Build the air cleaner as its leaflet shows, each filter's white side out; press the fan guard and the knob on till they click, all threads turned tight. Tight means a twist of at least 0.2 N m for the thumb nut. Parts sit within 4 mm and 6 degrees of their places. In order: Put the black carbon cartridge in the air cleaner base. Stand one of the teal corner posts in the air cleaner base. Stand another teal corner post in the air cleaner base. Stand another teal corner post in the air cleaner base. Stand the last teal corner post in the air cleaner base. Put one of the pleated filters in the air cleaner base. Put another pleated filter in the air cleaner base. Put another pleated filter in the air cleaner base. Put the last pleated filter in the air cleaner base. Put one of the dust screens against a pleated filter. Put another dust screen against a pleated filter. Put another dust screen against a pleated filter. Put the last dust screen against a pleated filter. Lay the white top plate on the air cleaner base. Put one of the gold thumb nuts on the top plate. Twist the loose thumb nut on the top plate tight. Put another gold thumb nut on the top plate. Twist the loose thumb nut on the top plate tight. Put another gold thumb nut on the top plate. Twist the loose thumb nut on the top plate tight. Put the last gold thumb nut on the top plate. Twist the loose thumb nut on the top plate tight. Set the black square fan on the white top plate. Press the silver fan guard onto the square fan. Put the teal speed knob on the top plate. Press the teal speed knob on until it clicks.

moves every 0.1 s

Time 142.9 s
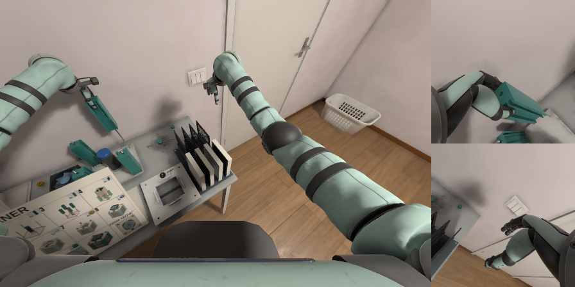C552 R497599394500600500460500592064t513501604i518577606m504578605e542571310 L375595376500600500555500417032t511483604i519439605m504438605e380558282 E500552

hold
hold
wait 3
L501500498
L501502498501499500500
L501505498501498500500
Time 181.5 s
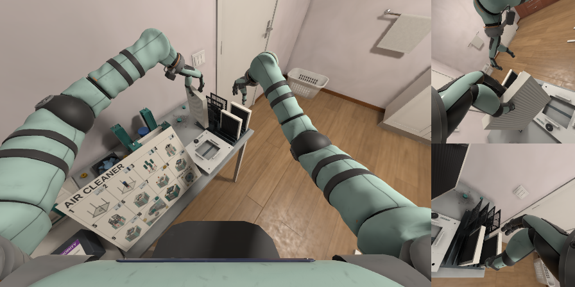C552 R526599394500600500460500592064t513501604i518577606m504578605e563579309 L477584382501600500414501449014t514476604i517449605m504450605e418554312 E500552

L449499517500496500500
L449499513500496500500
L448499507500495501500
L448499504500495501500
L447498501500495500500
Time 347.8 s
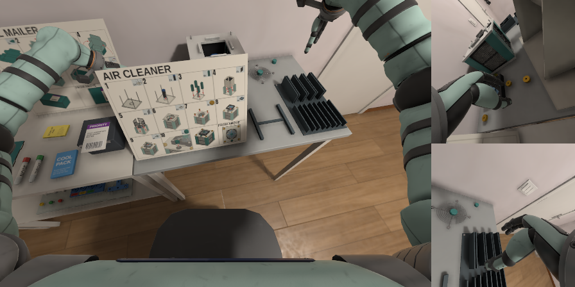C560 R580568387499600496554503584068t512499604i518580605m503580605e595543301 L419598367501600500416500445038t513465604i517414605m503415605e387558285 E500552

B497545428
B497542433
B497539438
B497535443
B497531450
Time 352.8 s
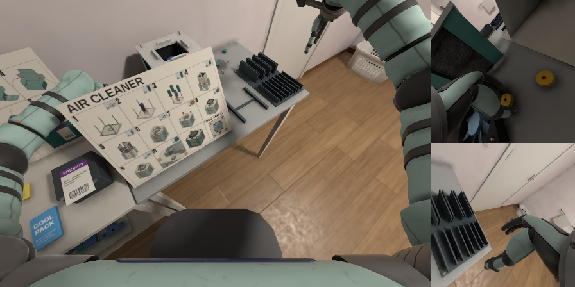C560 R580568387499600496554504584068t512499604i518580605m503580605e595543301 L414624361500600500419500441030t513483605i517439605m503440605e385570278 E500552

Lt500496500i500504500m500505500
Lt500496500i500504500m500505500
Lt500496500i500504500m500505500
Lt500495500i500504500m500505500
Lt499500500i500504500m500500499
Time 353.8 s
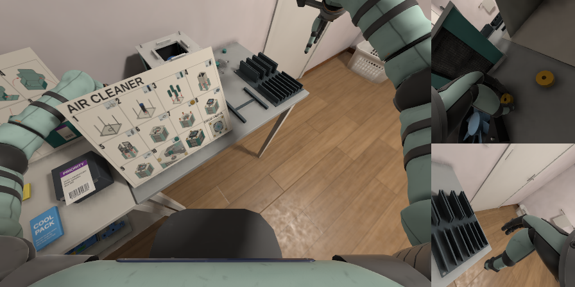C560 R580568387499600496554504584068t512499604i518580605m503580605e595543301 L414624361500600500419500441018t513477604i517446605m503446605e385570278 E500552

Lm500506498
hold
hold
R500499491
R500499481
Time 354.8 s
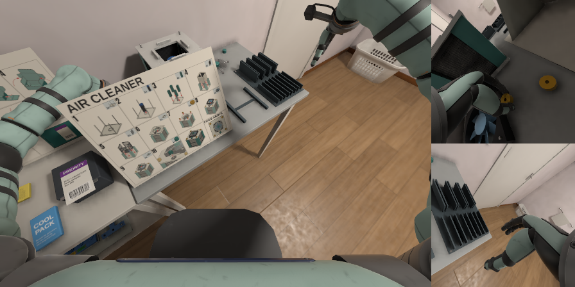C560 R580568370500600497554503584068t512498604i518580605m503580605e608544292 L414618361500600500419500441018t513477605i518446605m503446605e384568278 E500552

R500498496 L500477499
L500486499
L501494499
hold
hold
L500498498
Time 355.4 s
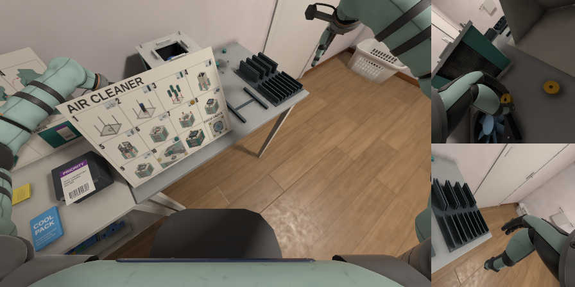C560 R580568369499600496554504584068t512498604i518580605m503580605e609544291 L414614361500600500419500441018t513477605i518446605m503446605e383565278 E500552

R500494498e498495501 L500494498e502497502
R500487498e497488499 L500487499e505493501
R500481498501500500500e496481498 L500481499501500500500e508489501
R500477497e495477497 L501477498e509486501
R500474497e494476498 L500473498e509483501
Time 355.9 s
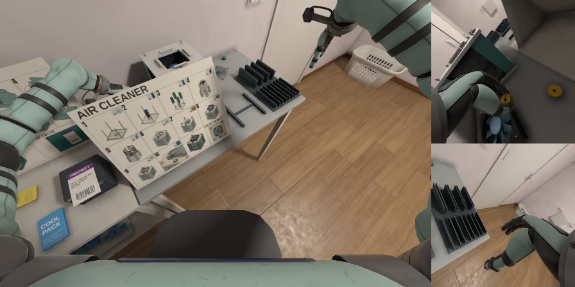C559 R580567372499600497554503584068t512498604i518580605m503580605e608542293 L414613364500600500419500441018t513477605i518446605m503446605e385567280 E500552

R501475498e493478499 L501475498m501507497e509482502
R501477499e493479499 L501477499e509482502
R500479500e494480499 L501478500e509482502
R500481499e494481499 L500480499e509483502
R500480498e495481498 L500480499e509483501
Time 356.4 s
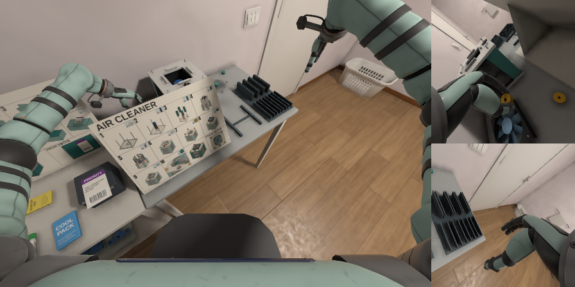C556 R580567377499600497554503584068t512498604i518580605m503580605e605541297 L414613370500600500419500441018t513477605i518446605m503447605e388568285 E500552

R500480498e494481499 L500480499e509482502
R500481499e494482499 L501480498e508482502
R500481499e494482499 L501480498e508482502
R501480499e494481499 L500479499e509481502
R501478499e494479499 L500478499e509480503
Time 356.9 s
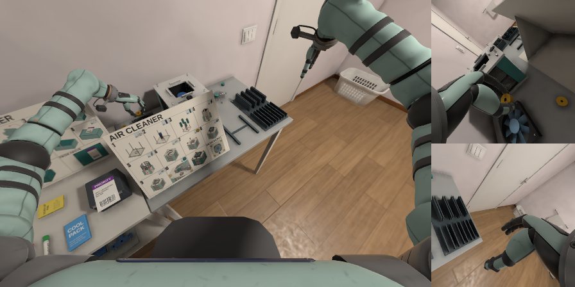C554 R580569383499600497554503584068t512498604i518580605m503580605e603544301 L414615375500600500419500441018t513477605i518446605m503447605e392571290 E500552

R501478499e494480500 L501478499e509480503
R500480499e494481500 L501480499e509481503
R499480499e494481500 L501480499e509481503
R500481499500500500500e494482500 L500480498e509481503
R501484499e495484500 L501483498e510482503
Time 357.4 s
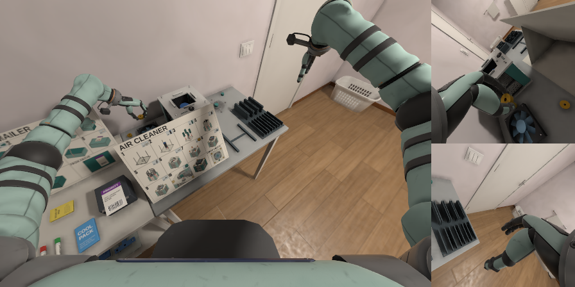C553 R580570386499600497554503584068t512498604i518580605m503580605e601544303 L414616378500600500419500441018t513477605i518446605m503447605e395572294 E500552

R501490499e496489500 L500489499e509487503
Le506495504
hold
R500498499
R500496499500500500500
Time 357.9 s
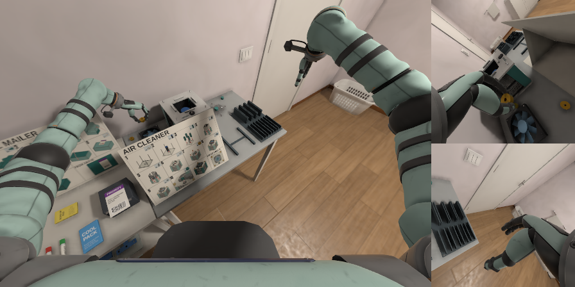C552 R580573388499600497554503584068t512498604i518580605m503580605e601547304 L414619380500600500419500441018t513477605i518446605m503447605e397575295 E500552

hold
R500497497 L501497497500500500500
B503497500
B508490500
B514483501
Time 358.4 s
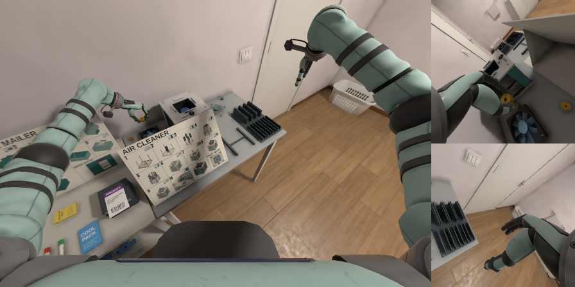C552 R580572388500600497554503584068t512498604i518580605m503580605e602547305 L414619380500600500419500441018t513477605i518446605m503447605e399575297 E500552

B521476501
R506502503 B527469501
L504498502 B531464502
B535459502
B539455502
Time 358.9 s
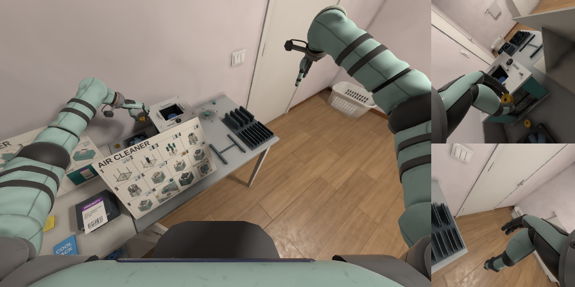C552 R580573388499600496554503584068t512498604i518580605m503580605e601547304 L414619380500600500419500441018t513477605i518446605m503447605e398575296 E500552

B542452503
B543450503
B544448502
B544448502
B542450502
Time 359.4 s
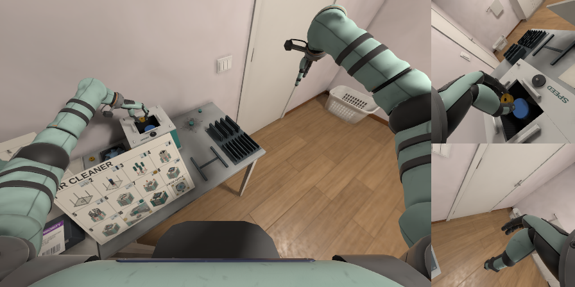C552 R580573388500600496554503584068t512498604i518580605m503580605e604547307 L414619379500600500419500441018t513477605i518446605m503447605e400575298 E500552

B540453502
L498497497500500500500 B538457502
B534461502
B529466502
B524472502
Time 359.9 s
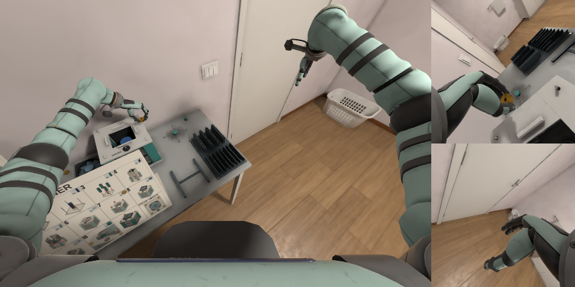C552 R580573387499600496554504584068t512498604i518580605m503580605e600547303 L413619379499600500419499441018t513477605i518446605m503447605e396574294 E500552

B518479501
L498498496 B512486500
B506493500
hold
hold
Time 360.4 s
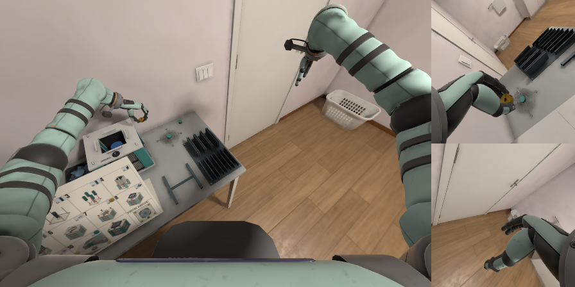C552 R579573387499600496554503584068t512498604i518580605m503580605e600547303 L413619379500600500419499441018t513477605i518446605m503447605e396575294 E500552

hold
hold
hold
hold
hold
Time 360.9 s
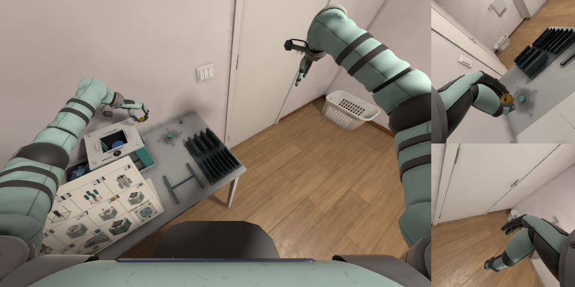C552 R580573387499600496554503584068t512498604i518580605m503580605e600547304 L414619379500600500419500441018t513477605i518446605m503447605e397574295 E500552

hold
hold
L500498496500498500500
L500498495500496500500
L500497492500492500500
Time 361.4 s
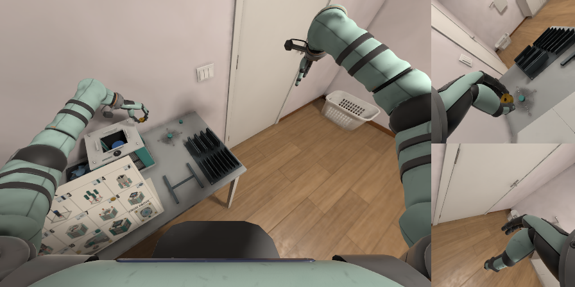C552 R580573387499600496554503584068t512498604i518580605m503580605e601547304 L414619379500600500421500439018t513477605i518446605m503447605e396575294 E500552

L500497487500488500500
L500497484500484500500i499506498m501508497
L499497481500482499500t500486496i499508498
L499497480500482499500t501484495m500509496
L500497481500482500500i500508497
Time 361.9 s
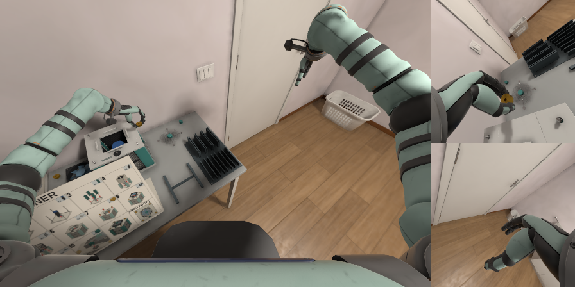C552 R580573387499600496554503584068t512498604i518580605m503580605e601547304 L413618370500600500442500418018t513477605i517446605m504447605e385577281 E500552

L500497482500482500500
L500497482500482499500
L500497482500481499500
L500497482500481500500
L500497481500481500500
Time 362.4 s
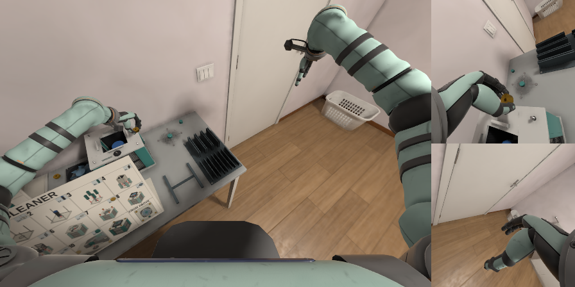C552 R580573388499600496554503584068t512498604i518580605m503580605e601547304 L413617361500600500475500403017t514477605i517447604m503447605e378576271 E500552

L500497481500482499500
L499500483500483500500
L500503486500485500500
L500506489500489500500
L500507492499493500500
